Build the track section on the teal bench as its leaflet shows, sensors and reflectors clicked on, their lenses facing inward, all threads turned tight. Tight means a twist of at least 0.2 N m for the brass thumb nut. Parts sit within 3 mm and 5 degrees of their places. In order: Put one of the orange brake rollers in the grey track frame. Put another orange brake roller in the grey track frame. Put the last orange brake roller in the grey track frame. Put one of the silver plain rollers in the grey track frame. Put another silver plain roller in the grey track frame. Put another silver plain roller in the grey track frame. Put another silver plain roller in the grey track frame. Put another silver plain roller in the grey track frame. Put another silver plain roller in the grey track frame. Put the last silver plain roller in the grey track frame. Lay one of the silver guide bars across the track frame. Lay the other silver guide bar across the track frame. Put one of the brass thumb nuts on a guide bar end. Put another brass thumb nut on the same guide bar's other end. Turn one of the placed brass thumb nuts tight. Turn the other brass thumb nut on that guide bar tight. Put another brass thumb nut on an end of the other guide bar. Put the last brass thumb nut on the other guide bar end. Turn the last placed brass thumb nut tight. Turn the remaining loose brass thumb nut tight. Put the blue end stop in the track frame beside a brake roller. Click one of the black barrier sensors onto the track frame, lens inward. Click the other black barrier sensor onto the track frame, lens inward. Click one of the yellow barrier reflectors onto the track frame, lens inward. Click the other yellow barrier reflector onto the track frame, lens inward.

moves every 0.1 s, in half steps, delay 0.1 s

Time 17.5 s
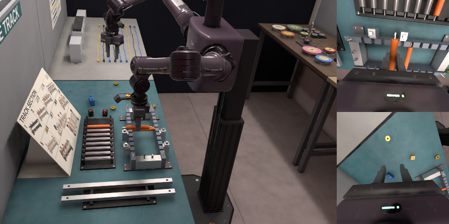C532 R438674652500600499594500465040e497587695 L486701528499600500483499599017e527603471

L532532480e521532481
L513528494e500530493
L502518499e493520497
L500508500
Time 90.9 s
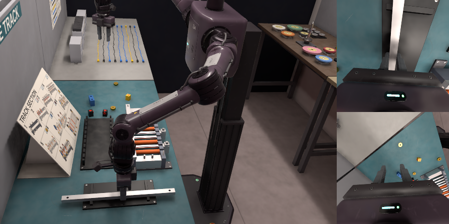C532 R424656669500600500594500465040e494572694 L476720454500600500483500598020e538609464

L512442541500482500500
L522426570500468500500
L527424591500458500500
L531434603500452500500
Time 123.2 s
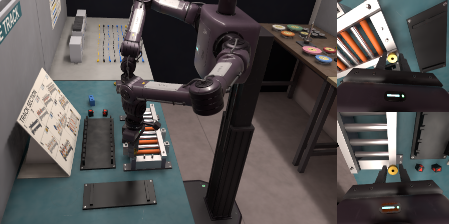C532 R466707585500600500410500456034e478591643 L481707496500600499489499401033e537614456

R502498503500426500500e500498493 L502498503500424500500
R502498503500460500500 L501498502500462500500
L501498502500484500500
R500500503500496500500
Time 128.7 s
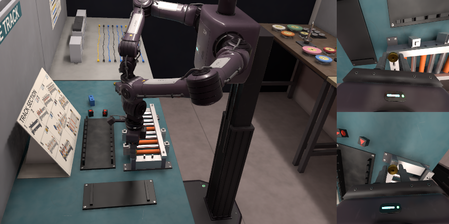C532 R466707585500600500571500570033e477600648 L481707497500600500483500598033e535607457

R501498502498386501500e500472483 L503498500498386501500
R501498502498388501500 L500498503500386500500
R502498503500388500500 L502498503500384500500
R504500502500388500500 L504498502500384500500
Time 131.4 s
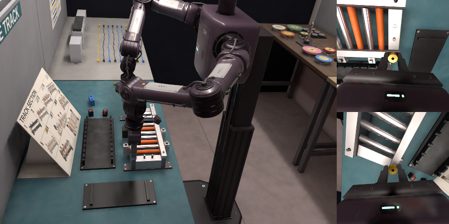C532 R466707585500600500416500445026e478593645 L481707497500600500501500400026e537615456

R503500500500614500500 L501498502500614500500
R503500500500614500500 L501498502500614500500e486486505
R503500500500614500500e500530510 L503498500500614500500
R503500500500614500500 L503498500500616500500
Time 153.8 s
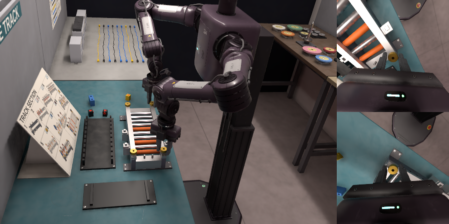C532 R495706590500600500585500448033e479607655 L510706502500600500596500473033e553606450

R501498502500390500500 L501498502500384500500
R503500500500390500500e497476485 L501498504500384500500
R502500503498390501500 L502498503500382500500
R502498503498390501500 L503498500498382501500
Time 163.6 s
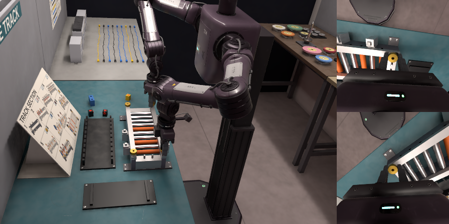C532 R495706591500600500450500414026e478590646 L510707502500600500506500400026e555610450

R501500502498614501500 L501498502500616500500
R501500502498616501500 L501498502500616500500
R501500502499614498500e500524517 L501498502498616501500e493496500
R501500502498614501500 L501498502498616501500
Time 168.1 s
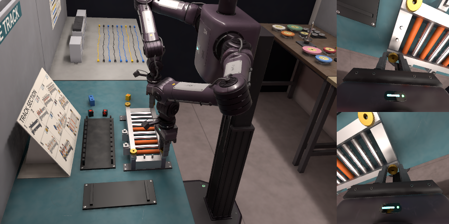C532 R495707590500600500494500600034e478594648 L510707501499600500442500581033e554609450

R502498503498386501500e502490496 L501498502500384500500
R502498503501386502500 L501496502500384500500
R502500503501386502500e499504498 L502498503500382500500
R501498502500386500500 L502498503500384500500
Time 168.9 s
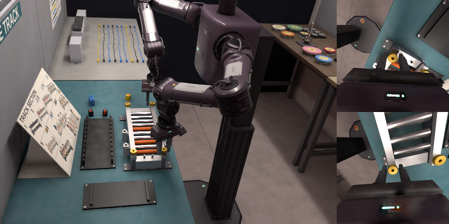C532 R495707590500600500403500476034e478592647 L510707501500600500433500426033e555610450

R501498502500384500500 L501498502500384500500
R502500503500392500485 L502498503500390500485
R502498503498424501500 L502500503500422500500
R501498502500460500500 L501500502500460500500
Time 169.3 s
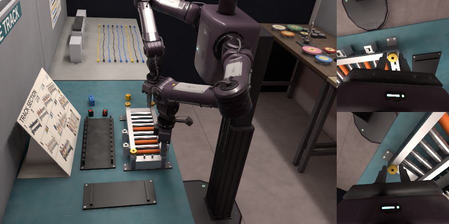C532 R495707590500600500452500412034e478590646 L510707502500600500510500400033e555611450

R501500502500484500500 L501498502500484500500
hold
hold
hold
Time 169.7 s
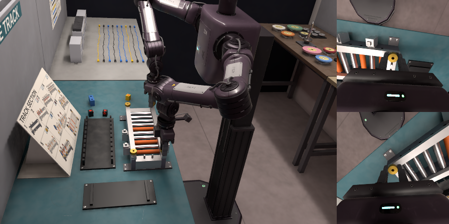C532 R495707590500600500463500407026e478590645 L510707502500600500521500402026e555611450

R501500502500500500490
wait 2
R501500502500550500500 L503498500500550500500
R501500502500598500500 L503498500500600500500e494494502
R501500502500614500500 L503498500498616501500
R501500502500614500500 L503498500498618501500
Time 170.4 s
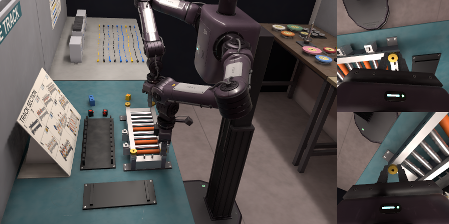C532 R495707590500600500424500435026e478594648 L510707502500600500474500403026e555610450

R501500502500616500500e499522516 L503498500500618500500
R501500502500614500500 L503498500498616501500
R501500502500614500500 L503498500498616501500e493490500
R501500502500616500500 L502498499497618500500
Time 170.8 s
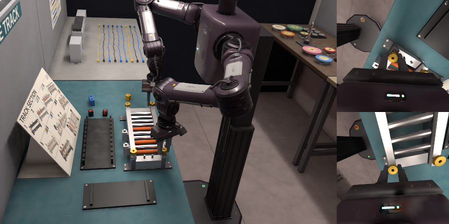C532 R495707590500600500401500516026e478599652 L510707502499600500409500460026e554609450

R501500502500616500500 L502498499497618500500
R501500502500614500500e502522513 L502498499498618501500
R501500502500614500500 L502498499498618501500
R501500502500616500500 L500498500498618501500
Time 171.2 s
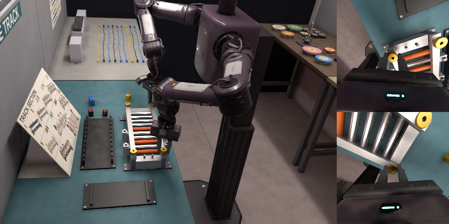C532 R495707590500600500450500586026e478605654 L510707502500600500412500547026e554609450

R501500502498616501500e502518510 L500498500498616501500e493492500
R501500502498614501500 L500498500498616501500
R501500502499614498500 L500498500498618501500
R501500502499614498500e502516510 L500498500500618500500
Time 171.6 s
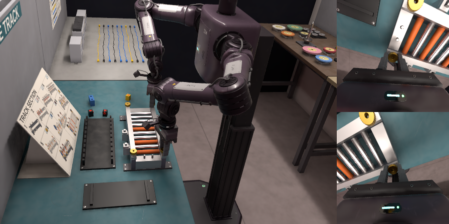C532 R495707590499600500524500597026e479608656 L511707502500600500470500595026e554608450

R501500502500616500500e500496500 L500498500498616501500e488492501
R501500502500616500500e499496498 L500498500498616501500
R501500502500614500500e500502503 L501498502498618501500
R501500502500614500500e498492497 L501498502498618501500
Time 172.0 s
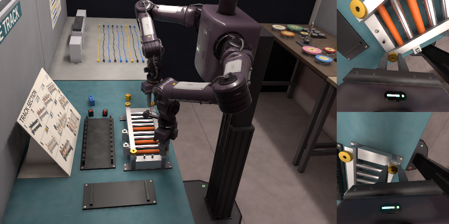C532 R495707590500600500590500543026e479610656 L511707502500600500555500583026e553606450

R501500502500616500500 L501498502499618498500
R501500502500616500500 L501498502499618498500
R501500502498614501500e500500503 L501498502500618500500
R501500502498608501510e498486497 L501498502500610500510
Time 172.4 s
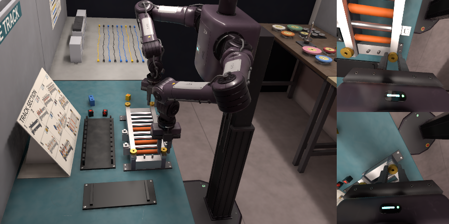C532 R495707590500600500586500448026e479610657 L510707501500600500600500497026e553606450

R501500502500576500508 L501498502498576501507
R501500502500540500500 L501498502498540501500
R501500502500516500500 L501498502500516500500
hold
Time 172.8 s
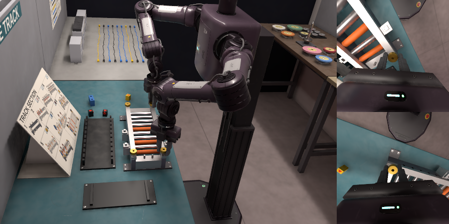C532 R495707590500600500553500415031e479610656 L510707501499600500587500451036e552605450

hold
hold
hold
hold
R501498502500452500500 L502500503500454500500
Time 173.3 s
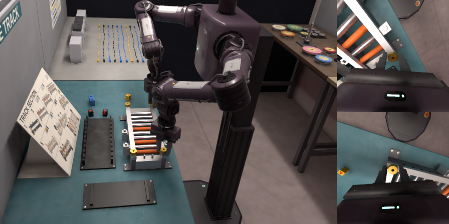C532 R495707590500600500551500414034e479610656 L510707501500600500586500450033e552605450

R501498502500404500500e495480496 L502500503500408500500
R502500503500390500500 L501498502500392500500
R501500502500388500500 L503498500500392500500e497502500
R501498502500388500500 L501498502500392500500
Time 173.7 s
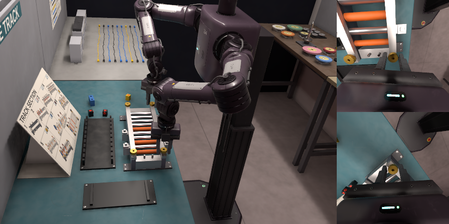C532 R495707590500600500597500476034e479606655 L510707501500600500597500523033e553606450

R501498502498388501500e498476490 L502498503500390500500
R502500503500388500500 L502498503500390500500
R502500503500388500500 L501498502500392503500
R501498502500388500500e499474491 L501500502498392501500
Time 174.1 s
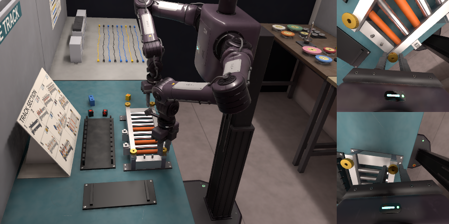C532 R495707590500600500582500557034e478602653 L510707501499600500548500588033e553607450

R501498502498388501500 L502498503500392500500e493500500
R501498502498388501500 L501498502501392502500
R502498503500388500500e500474483 L501498502500390500500
R504500502501388502500 L504500502500390500500
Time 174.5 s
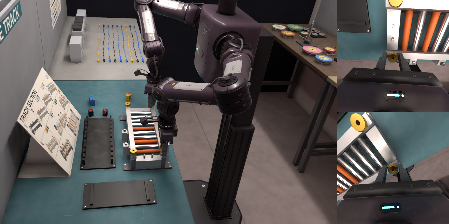C532 R495707590500600499521500598034e478597651 L510707501499600500478500597033e554608450

R501500502500388503500 L501498502500392500500
R501498502500388500500e500490497 L501498502500392500500
R502498503500386500500 L502498503500390500500
R502500503500386500500e500498500 L502498503500390500500e496498501
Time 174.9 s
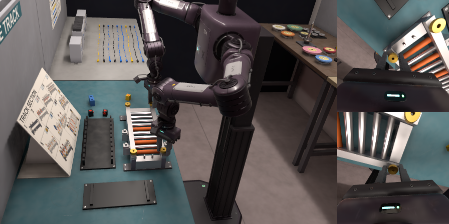C532 R495707590500600500439500580034e478593647 L510707501500600500413500549033e554609450

R501500502500388500500e499504506 L502498503500392500500
R501500502500390500500 L500498503500392500500
R501498502500388500500e499502506 L501500502500392500500
R501498502500388500500 L503500500500392500500
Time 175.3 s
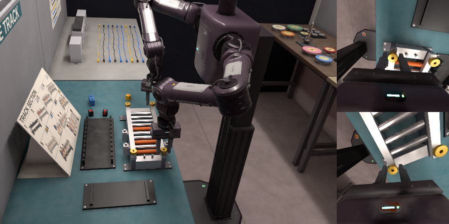C532 R495707590500600500400500495034e478593647 L510707501500600500409500459033e554609450

R502500503498388501500e501504504 L504498502500390500500
R502500503498388501500 L501498502500390500500
R502500503500388500500 L497498502498390501500
R500498500501388502500 L501498502500392500500e496498501
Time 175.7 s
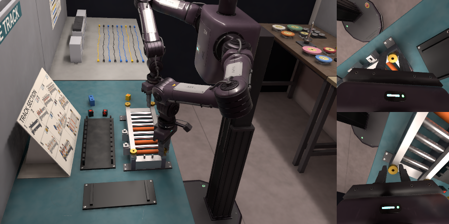C532 R495707591500600500439500421034e478591646 L510707501500600500470500405033e554611450

R500498500500394500485 L501498502501398502485
R502498503500426500500 L502498503501428502500
R502500503500460500500 L504498502500462500500
R502500503500484500500 L504498502500484500500
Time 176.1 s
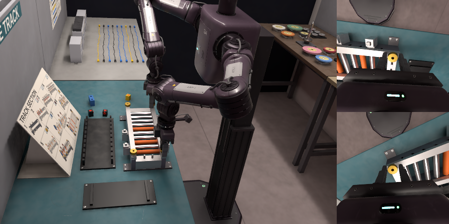C532 R495707590500600500489500401033e479587643 L510707501499600500522500403032e555610450

hold
hold
hold
R501498502500500500490 L501500502499500498490
hold
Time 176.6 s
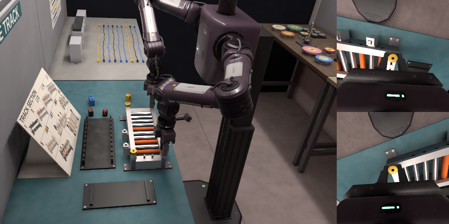C532 R495707590500600500493500400026e479587643 L510707502499600500526500404026e555610450

hold
R501498502500546500500 L501500502498548501500
R501500502500592500500 L501500502498596501500
R501500502500606500500 L501500502500610500500
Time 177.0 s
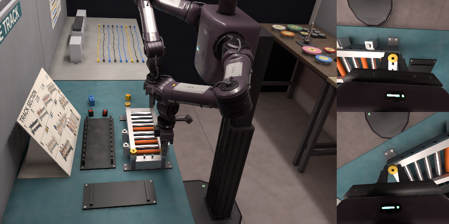C532 R495707590500600500469500405026e479588644 L510707502500600500502500400026e555611450

R501498502500608500500 L501500502500612500500e493492500
R501500502498608501500 L501500502498612501500
R501500502498608501500 L501500502498612501500
R501500502500608500500 L503500500500612500500
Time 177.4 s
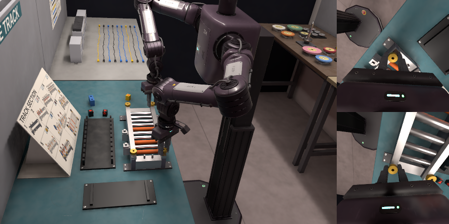C532 R495707591500600500405500467026e478596649 L510707502500600500419500441026e554610450

R501500502500608500500e499520513 L503500500500612500500
R500500500500608500500 L501500502498612501500
R500500500500608500500 L501498502498612501500
R500500500498608501500 L501498502498612501500e491494504
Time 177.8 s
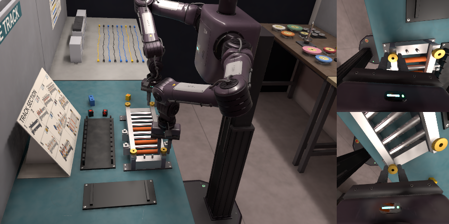C532 R496707591500600500408500538026e478600651 L510707502500600500401500512026e554609450

R500500500498608501500 L501498502498612501500
R500500500498608501500e502520510 L501500502500612500500
R500500500500608500500 L501500502500610500500
R500500500499608498500 L501498502498610501500
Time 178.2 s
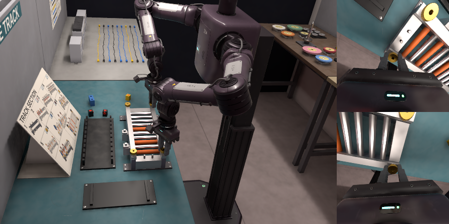C532 R496707590500600500475500597026e478606654 L510707502500600500453500588026e554608450

R498500501498610501500e502516510 L501498502498612501500e493492500
R500500503498608501500 L501498502500612500500
R500500503498608501500 L501500502499612498500
R500500503500608500500e500502503 L501500502498612501500
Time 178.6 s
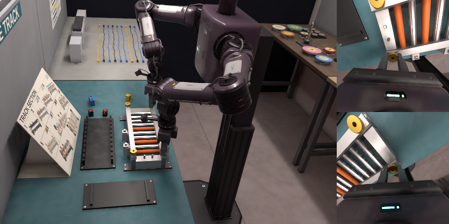C532 R496707590500600500555500584026e479611657 L510707502500600500535500594025e553607450

R500500503500608500500e498492497 L501500502498612501500
R500500503500608500500 L501500502500614500500
R500500503500608500500e501508502 L501500502499606498500e490496500
R500500503500610500500e498490494 L501500502498566501500
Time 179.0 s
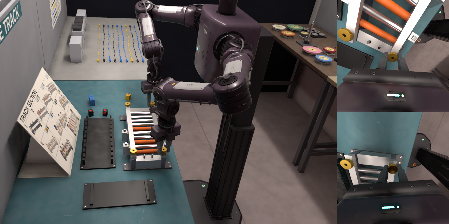C532 R495707590500600500596500527026e479611657 L510707501500600500589500545026e553607450

R501500502500604500500 L501500502498524501500
R501498502500564500500
R501498502500522500500
hold
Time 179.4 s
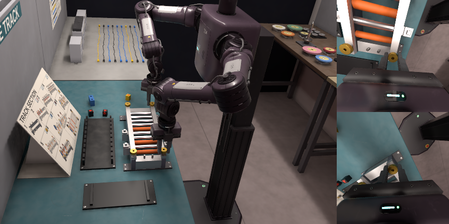C532 R495707590500600500595500469026e479611657 L510707501500600500596501528026e553606450

hold
R501498502498552501500e502506506 L501498502500550500500
R501498502498592501510e499490498 L501498502500592500510
R501500502500568500506 L501498502500568500506
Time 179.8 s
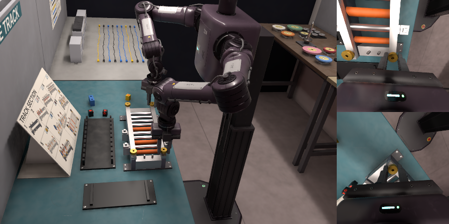C532 R495707590500600500584500446027e479611657 L510707501500600500600500503027e553606450

hold
L502500503500504500500
hold
L502498503
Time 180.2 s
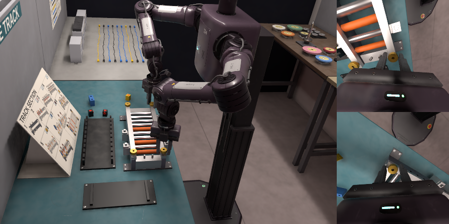C532 R495707590500600500572500430033e479610656 L510707502500600500599500483033e552606450

R502496503e498492501 L501496502
R502482503e500486503 L503484500
R499468508e502480513 L501468494500494500500
R480462534500492500500e516470543 L494450475500472500500e507492500
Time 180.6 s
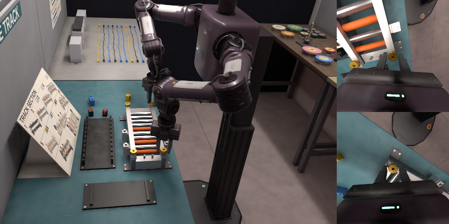C532 R495703591500600500572500431033e479607657 L510704501500600500599500485033e554605450

R462466564500484500509 L487442450500448500500
R446486587500478500500 L480456431500430500500
R439508597500474500500 L480476423500422500500
R434518601500472500500 L485488440500438500500
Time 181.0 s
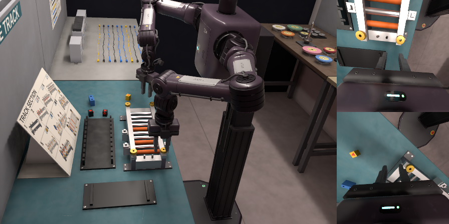C532 R486700605500600500581500441033e485603671 L507695489500600500597500526033e563604448

R432520602500472500500e553496568 L491494463500462500500
R432520602500472500500e547498553 L496498483498482501500
R435518602501472502500e543502543 L499498496
R436518604501472502500e536500533 Le491492501
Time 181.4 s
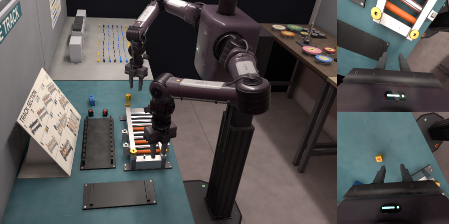C532 R470704627500600499591499459042e497603687 L505694481499600500587500550033e567606448

R435518602500472500500e527502525
R434520601500472500500 Le491494501
R434520601501472502500e510514510
R434516601501474502500
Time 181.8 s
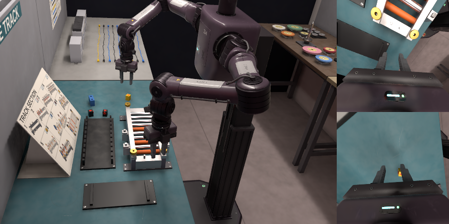C532 R455709650500600499598499479042e504603693 L504694481499600500587501550033e567605448

R438520600501474502500
R438516593500474503500
R445516585501476502500
R459510563501482502500
